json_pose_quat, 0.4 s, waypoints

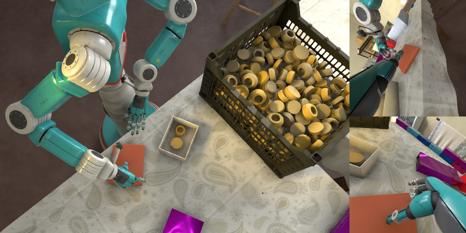R 135 -330 56, 18 36 -91, 78 -62 -9, 46, tips 10 -7 82, 10 69 82, 4 29 49, -7 26 44, -14 26 39. L 119 -147 42, -2 -17 -98, 16 97 -17, 20, tips 36 -68 49, 18 -95 64, 2 -101 67, -12 -96 64, -27 -82 55. Camera 265 -454 929, -3 33 -94, 100 8 0
{"right": {"position": [0.135, -0.330, 0.056], "rotation": [0.127, -0.885, -0.417, -0.164], "gripper": 0.046, "thumb": [0.010, -0.007, 0.082], "index": [0.010, 0.069, 0.082], "middle": [0.004, 0.029, 0.049], "ring": [-0.007, 0.026, 0.044], "little": [-0.014, 0.026, 0.039]}, "left": {"position": [0.119, -0.147, 0.042], "rotation": [0.005, -0.082, -0.993, 0.087], "gripper": 0.020, "thumb": [0.036, -0.068, 0.049], "index": [0.018, -0.095, 0.064], "middle": [0.002, -0.101, 0.067], "ring": [-0.012, -0.096, 0.064], "little": [-0.027, -0.082, 0.055]}}

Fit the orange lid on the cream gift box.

{"right": {"position": [0.115, -0.363, 0.060], "rotation": [0.141, -0.759, -0.615, -0.159], "thumb": [0.010, -0.008, 0.082], "ring": [-0.007, 0.027, 0.043]}, "left": {"little": [-0.026, -0.082, 0.055]}}
